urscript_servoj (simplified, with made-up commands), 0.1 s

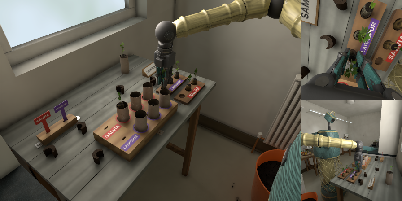R joints 103 51 71 107 95 79 -40, 727 -247 911, 0 0 -100, -100 -6 0, 21. Torso joints 613. Camera 258 434 1451, 49 -61 -62, -78 -62 0
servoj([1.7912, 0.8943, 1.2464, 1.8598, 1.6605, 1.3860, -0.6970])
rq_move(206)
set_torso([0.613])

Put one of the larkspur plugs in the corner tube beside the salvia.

servoj([1.8304, 0.8921, 1.2621, 1.8630, 1.6974, 1.4230, -0.7914])
rq_move(210)
